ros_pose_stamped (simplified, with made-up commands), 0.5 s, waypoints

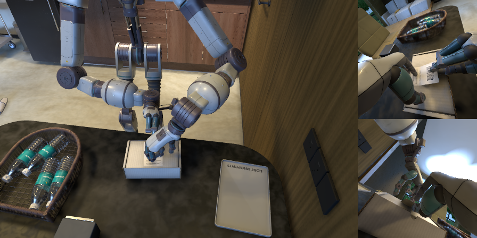R 572 178 109, 86 6 -50, 50 4 87, 2, tips 23 41 152, 26 70 154, 9 56 78. L 642 222 100, -13 6 -99, -49 87 11, 41, tips 22 -15 153, 22 -99 155, 8 -54 93. Base. Camera 1260 336 910, -72 -5 -70, -7 100 0
right_pose: {position: {x: 0.5722, y: 0.1779, z: 0.1093}, orientation: {x: 0.589, y: 0.635, z: 0.367, w: 0.340}}
right_gripper: {position: 0.0019}
right_thumb: {thumb_x: 0.0234, thumb_y: 0.0410, thumb_z: 0.1524}
right_index: {index_x: 0.0263, index_y: 0.0705, index_z: 0.1543}
right_middle: {middle_x: 0.0087, middle_y: 0.0562, middle_z: 0.0781}
left_pose: {position: {x: 0.6417, y: 0.2221, z: 0.1001}, orientation: {x: 0.255, y: -0.964, z: -0.043, w: 0.055}}
left_gripper: {position: 0.0413}
left_thumb: {thumb_x: 0.0215, thumb_y: -0.0149, thumb_z: 0.1530}
left_index: {index_x: 0.0220, index_y: -0.0990, index_z: 0.1549}
left_middle: {middle_x: 0.0083, middle_y: -0.0542, middle_z: 0.0927}
base: {forward: 0.0000, left: 0.0000, turn_left: 0.000}

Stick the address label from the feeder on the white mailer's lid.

right_pose: {position: {x: 0.5594, y: 0.1778, z: 0.1082}, orientation: {x: 0.588, y: 0.636, z: 0.367, w: 0.339}}
right_gripper: {position: 0.0025}
right_thumb: {thumb_x: 0.0213, thumb_y: 0.0413, thumb_z: 0.1528}
right_index: {index_x: 0.0242, index_y: 0.0742, index_z: 0.1543}
right_middle: {middle_x: 0.0087, middle_y: 0.0538, middle_z: 0.0896}
left_pose: {position: {x: 0.6406, y: 0.2238, z: 0.0903}, orientation: {x: 0.257, y: -0.963, z: -0.059, w: 0.058}}
left_gripper: {position: 0.0460}
left_thumb: {thumb_x: 0.0215, thumb_y: -0.0147, thumb_z: 0.1529}
left_index: {index_x: 0.0200, index_y: -0.1080, index_z: 0.1548}
left_middle: {middle_x: 0.0083, middle_y: -0.0542, middle_z: 0.0928}
base: {forward: -0.0001, left: 0.0000, turn_left: 0.000}
